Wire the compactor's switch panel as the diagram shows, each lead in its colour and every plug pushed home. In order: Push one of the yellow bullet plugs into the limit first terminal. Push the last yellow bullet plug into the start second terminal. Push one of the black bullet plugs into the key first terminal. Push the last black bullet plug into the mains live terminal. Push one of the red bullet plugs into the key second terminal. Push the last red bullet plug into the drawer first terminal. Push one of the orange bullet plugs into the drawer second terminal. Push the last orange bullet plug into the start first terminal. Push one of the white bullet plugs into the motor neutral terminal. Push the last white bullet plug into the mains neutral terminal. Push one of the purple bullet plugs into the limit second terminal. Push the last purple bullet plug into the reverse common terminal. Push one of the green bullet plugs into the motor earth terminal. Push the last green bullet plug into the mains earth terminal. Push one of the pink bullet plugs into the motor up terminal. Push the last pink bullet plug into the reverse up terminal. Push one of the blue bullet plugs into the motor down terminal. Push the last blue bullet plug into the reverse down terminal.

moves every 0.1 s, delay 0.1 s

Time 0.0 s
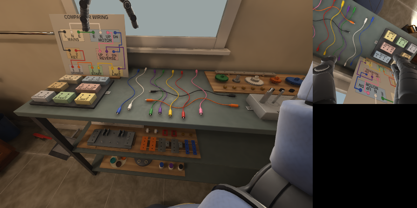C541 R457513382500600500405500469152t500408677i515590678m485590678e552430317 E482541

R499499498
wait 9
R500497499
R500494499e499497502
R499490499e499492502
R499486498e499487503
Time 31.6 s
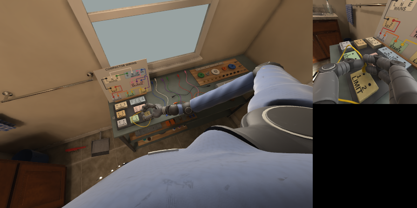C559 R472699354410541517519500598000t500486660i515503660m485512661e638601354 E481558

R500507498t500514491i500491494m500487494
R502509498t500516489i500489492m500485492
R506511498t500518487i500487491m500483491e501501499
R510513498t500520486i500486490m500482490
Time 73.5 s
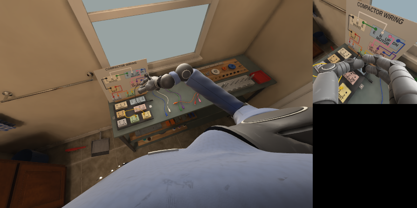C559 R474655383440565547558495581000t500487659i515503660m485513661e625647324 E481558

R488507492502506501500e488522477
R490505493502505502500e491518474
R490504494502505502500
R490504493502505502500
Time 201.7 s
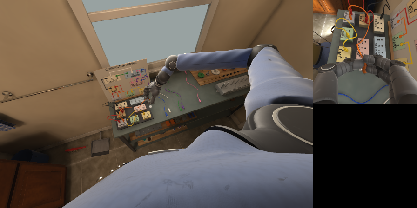C559 R480687375451586488468495595000t500487658i515503659m485513661e626586368 E481558

R470473465492506524500
R464485464492506525500e519526474
R461497464492505524500
R461507466493504521500
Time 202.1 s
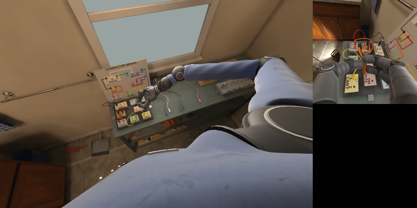C559 R465675359422561486479496598000t500487658i515503659m485513661e636594358 E481558

R463514469494504517500
R471518476496503512500
R480521484498502507500e489525493
R488523492
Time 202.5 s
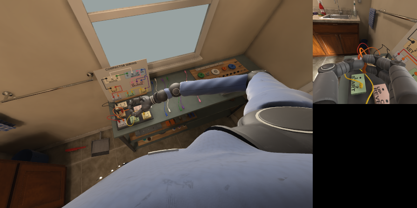C559 R451681348411543485484500599000t500487658i515503659m485513661e633611352 E481558

R494524497500500501500
R496523498
R497519499
R498514499
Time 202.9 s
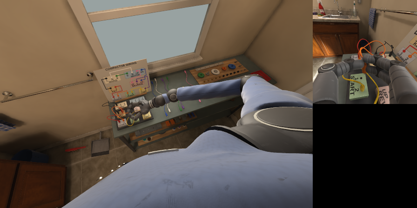C559 R448691347410541485484500599000t500487658i515503659m485513661e629617351 E481558

R498508498
R498504499
hold
hold
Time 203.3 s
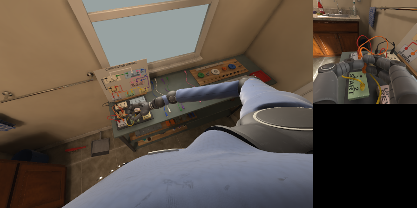C559 R448694347410541485484500599000t500487658i515503659m485513661e627620350 E481558

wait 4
R501502494
R503506490
R502506491
R499504496
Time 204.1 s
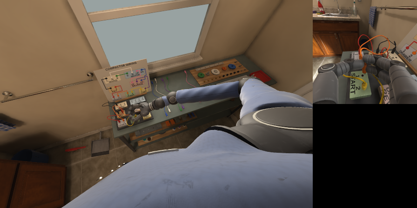C559 R448695346410541485484500599000t500487658i515503659m485512661e628620349 E481558

R497504498
R497504499
R497504498
R497504498e498500502
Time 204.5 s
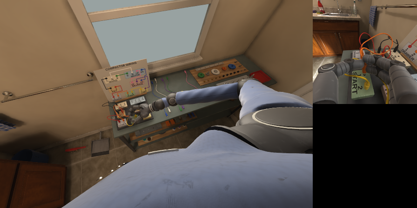C559 R448698344410541485484500599000t500487658i515503659m485512661e627622349 E481558

R499505499
R502504500
R506505501
R510506503
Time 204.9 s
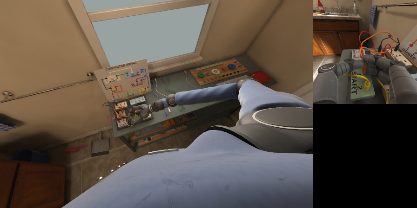C559 R448700344410541485484500599000t500487658i515503659m485512661e626622349 E481558

R512509504
R512511504
R509510503
R506507501t500522485m500479487
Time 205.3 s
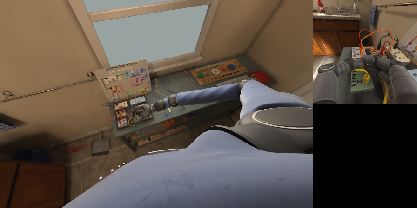C558 R451701346410540485484500599000t500486659i515502658m485512662e629622348 E481558

hold
hold
R503504500t500519486i500489493m500482488
R501501499t500508493i500502498m500494493
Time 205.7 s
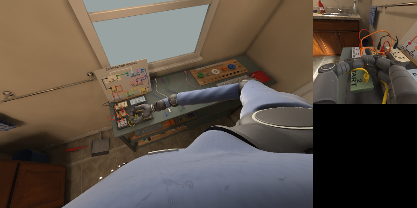C558 R451701346410540485484500599000t500486660i515502658m485512663e629622349 E481558

R500500499t500494499i500515501m500507497
Rt500488499i500519502m500512498
Rt500487500i500520503m500514500
Ri500512501m500508500
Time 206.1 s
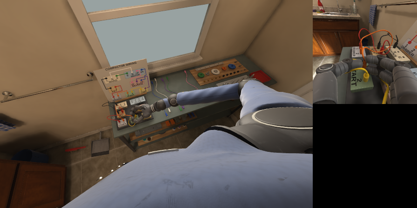C559 R451701346410541485484500599012t500481658i515514659m485517660e629622348 E481558

Rt500498500i500505500m500503500
hold
Ri500499500
Rt500501500
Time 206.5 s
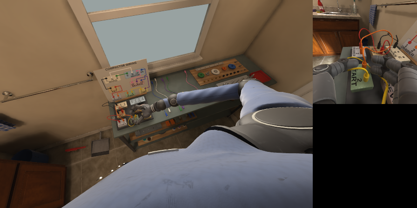C559 R451701346410541485484500599029t500474659i515525660m485525660e628622348 E481558

R501497499
R503494499
R506487500
R510478501e514483501
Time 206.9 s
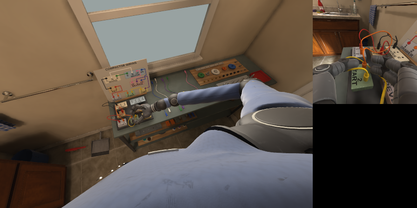C559 R452700345410541485484500599028t500474659i515524660m485525660e629621348 E481558

R514468501501500500500e519476501
R515461501503499500500e521473501
R514461501507496499500
R513466502514492499500
